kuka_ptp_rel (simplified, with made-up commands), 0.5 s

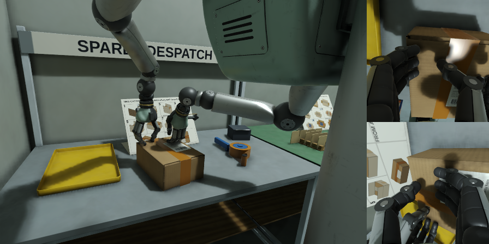R joints 22 11 -41 93 -14 -76 -128, 612 -32 951, 53 5 -85, -84 -7 -53, 22, tips 0 -21 145, 23 18 147, 0 19 147, -23 19 146. L joints 89 4 -127 59 -55 17 -114, 626 80 943, 1 -1 -100, 9 -100 1, 29, tips 0 24 145, 23 -22 147, 0 -23 146, -23 -22 147. Torso joints 904. Base. Camera -180 344 1247, 85 -47 -25, -47 -88 3

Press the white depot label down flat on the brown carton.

R: PTP_REL {A1 -0.14, A2 0.44, A3 -0.59, A4 0.05, A5 -0.02, A6 0.35, A7 0.66}
R: GRIP(22.0)
L: PTP_REL {A1 -0.27, A2 -0.26, A3 -0.21, A4 -0.72, A5 0.10, A6 0.32, A7 -0.27}
L: GRIP(28.4)
L: SET_thumb({thumb_x 0.0, thumb_y -0.7, thumb_z -1.2})
